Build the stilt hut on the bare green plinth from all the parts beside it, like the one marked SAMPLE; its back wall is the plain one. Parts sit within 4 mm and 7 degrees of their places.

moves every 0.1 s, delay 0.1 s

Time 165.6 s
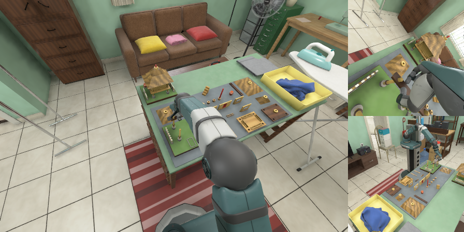C554 R506667366522597491454518587007t520532607i518562608m506545563e527571270 E572554

R500528499
R500526500
R500522499
R500516500
R500511499
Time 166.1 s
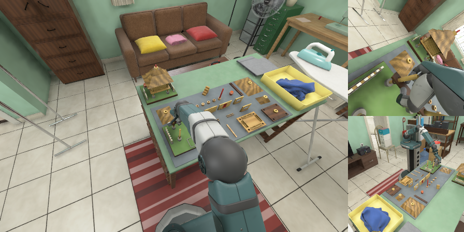C554 R506679366522597491454518587007t520532607i518562608m506545563e526577274 E572554

R500506500t499507497i501493497
R500503500t500502499i501498499
Rt500499500i500501500
Rt500496501i499503500
Rt500494501i499506500
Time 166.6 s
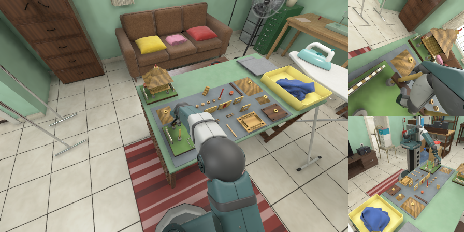C554 R506681366522597491454518587007t520531607i518562608m506545563e526579275 E572554

Rt498494500i499506500m500499505
Rt498496499m500499506
Rm500500506
R500500500m500500506
R500495500t499500500m500499505
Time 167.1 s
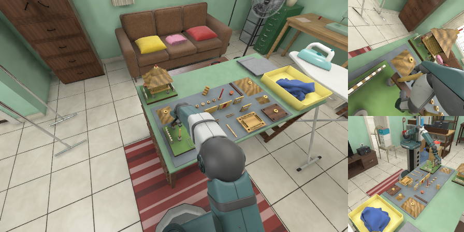C554 R506681366522597491454518587017t518525607i517569608m506544569e526579275 E572554

R501487500
R507475500500501500500m500500502
R514465500500503500500
R526462501500505500500
R537462503500506500500
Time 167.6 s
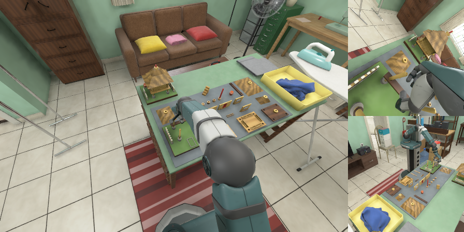C554 R509670366522597491456518588016t517525607i517569608m506544574e528573272 E572554

R542466503500507500500
R543470503500507500500
R544482503500507500500
R546495503500508500500
R549511503499508500500
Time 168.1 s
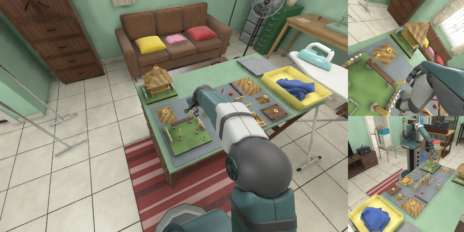C554 R530656368520597489468517593017t517525607i517569608m506544574e537565268 E572554

R551521503499508500500
R552526504500508500500
R553526504501509500500
R553527503500509500500
R553526503500508500500
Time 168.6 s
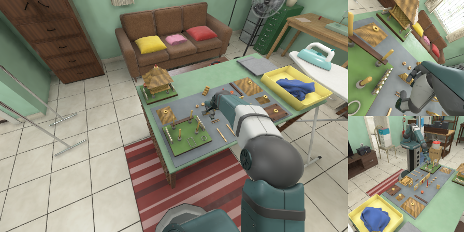C554 R559667370518597485484518597017t517525607i517569608m506544574e550572272 E572554

R549524503500507500500
R543521502501507500500
R531516501501505500500
R520510500
R510505500500501499500
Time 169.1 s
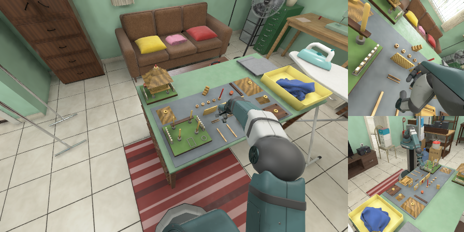C554 R576676371516597483494518598017t517525607i517569608m506544574e557579275 E572554

hold
R501501500500500500500
hold
hold
B505500503
B513500509
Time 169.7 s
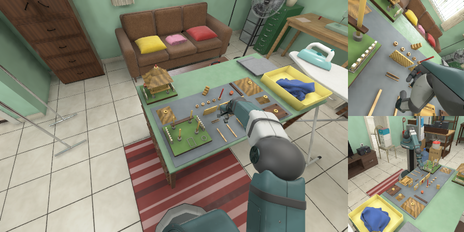C554 R578677371517597483494518598017t517525607i517569608m506544574e558580275 E572554

B523500517
B531501524
R500501500 B540501531
R499501500 B548502536
B556502540
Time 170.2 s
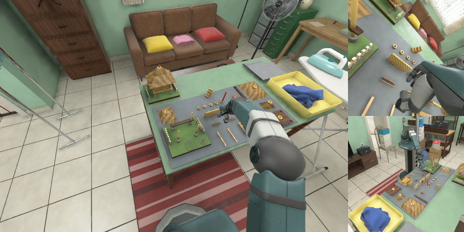C554 R578677371517597483494518598017t517525607i517569608m506544574e557580275 E572554

R500502501 B562503545
B566503548
B570503551
B572503552
B574504555
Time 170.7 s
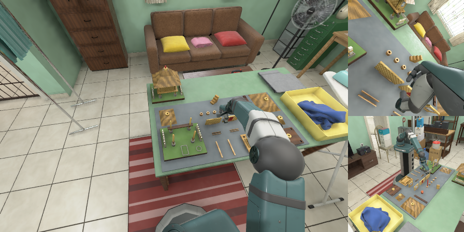C554 R578677371517597483494518598017t517525607i517569608m506544574e556580274 E572554

R499501500 B574504555
B572504552
B568503549
B565503547
B560503544
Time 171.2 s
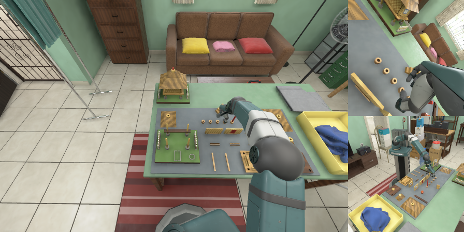C554 R577677371516597483494518598017t517525607i517569608m506544574e556580274 E571554

B554502540
B547502533
R500500499 B539502528
B530501522
B520501513
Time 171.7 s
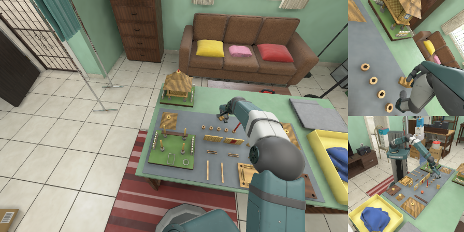C554 R577677371516597483494518598017t517525607i517569608m506544574e558580275 E571554

R501501499 B510501506
hold
hold
hold
hold
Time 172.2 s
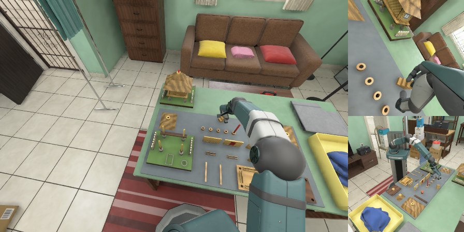C554 R578677371517597483494518598017t517525607i517569608m506544574e559580276 E572554

Rt500499500i500501500 B500500500
R503498500501501500500t498489503i498512504
R508494501502502500500t499485512i498521516
R516488502503504500500t499477517i499529516
R522482503505506500500t500473512i500522509
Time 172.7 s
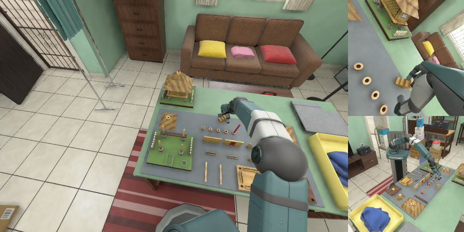C554 R581674371516598485497516599044t516509619i514592624m506544574e559579275 E572554

R530476503507508500500t502480505i501510501
R535473503508509500500t500488499i501505498
R536475504508509500500t499496499
R536482505508509500500
R540494505509509500500
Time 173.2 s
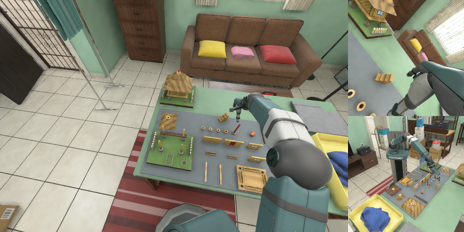C554 R596663374514599494510504599070t516488623i516602625m506544574e564575271 E572554

R544505505510510499500
R547513505511510499500
R547515505512511499500
R547516505512510499500
R547517505512510499500
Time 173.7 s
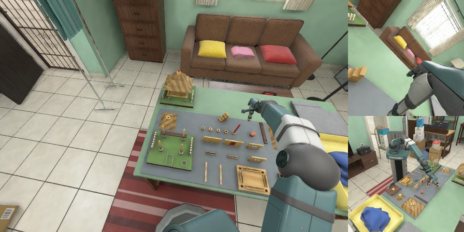C554 R618666377515598510528486595070t515488623i516602625m506544574e572580271 E572554

R547517505512510499500
R547517506512509499500
R547517506511509498500
R547517505511508498500
R544516505511508498500
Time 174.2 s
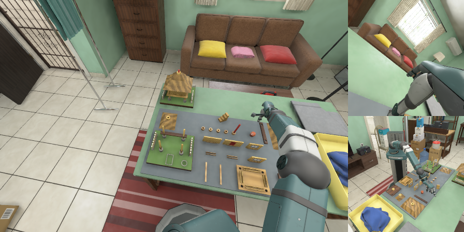C554 R642674381519595526543468585070t515488623i516602625m506544574e582594272 E572554

R539516504510507498500
R528519503508505499500
R517522502505503499500
R508519501
R504514500
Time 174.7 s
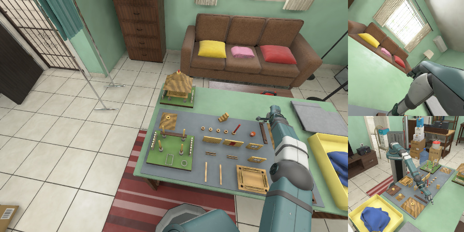C554 R657683383523590536549457576070t515488623i516602625m506544574e589614272 E572554

R501508500
hold
R500502500
hold
hold
R500506500
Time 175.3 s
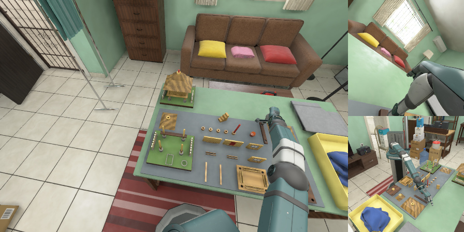C554 R657685383524590536549456575070t515488623i516602625m506544574e589618272 E572554

R500511500
R500512500
R501509501
hold
R500505500
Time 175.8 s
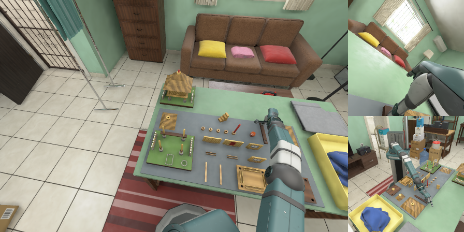C554 R657688383524590536549457575070t515488623i516602625m506544574e589622272 E572554

R498505501
R495505502
R491504505501499500500
R487504507501498500500
R484504508501498500500t505498500
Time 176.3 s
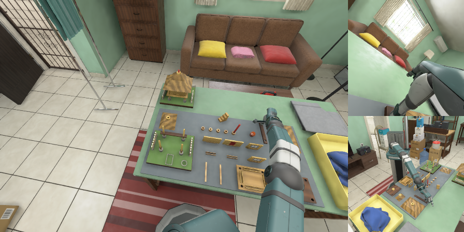C554 R655689384523590537548457576068t512489623i516602625m506544574e588622273 E572554

R482504507500497500500
R482504506t506498500
R481504506501498500500
R481504505501498500500t506497500
R481504504500498500500
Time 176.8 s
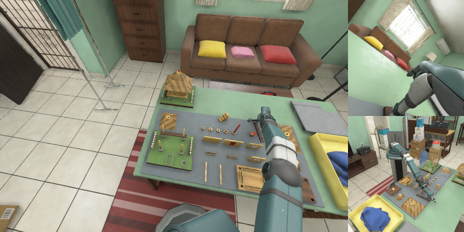C554 R646689388522590538545456578069t513489623i516602625m506544574e585618274 E572554

R481504503500498500500t506497499
R481504504501498500500t506497499
R481504505501498500500
R481505507500498500500
R482505507500498500500t506498500
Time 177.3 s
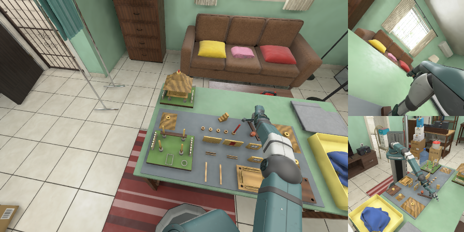C554 R637688390520590539541456580070t515487623i516602625m506544574e582613276 E572554

R484505506500498500500
R487505504
R491504502501499501500
R495499501
R498494501t504499499
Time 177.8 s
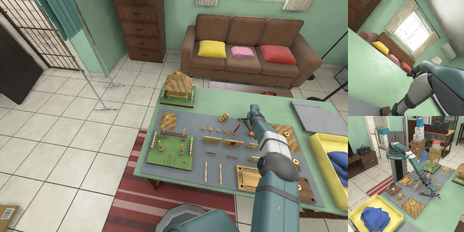C554 R630689392519590539539457581071t516487623i516602625m506544574e579612277 E572554

R501489501t501500500
R501489499t496501500
R501493499
R500497500t497501501
R500500500t498501500
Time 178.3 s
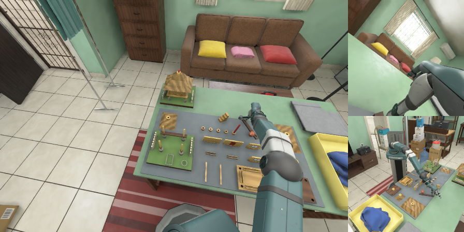C554 R630684392519590540539456581070t517487623i516602625m506544574e579607277 E572554

hold
hold
hold
hold
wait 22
R500495500
